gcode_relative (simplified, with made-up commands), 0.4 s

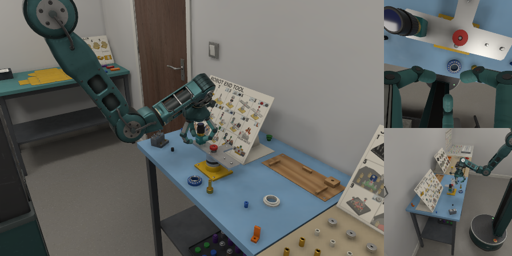R 498 30 1006, 0 0 -100, -30 -95 0, 46, tips 0 -31 137, 27 16 137, -28 16 137. Base. Camera -56 -765 1529, 50 75 -44, 83 -56 -2

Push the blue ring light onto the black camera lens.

G91 G1 X-26.3 Y-26.9 Z-73.7 A-0.2 B0.0 C17.4 S46.3
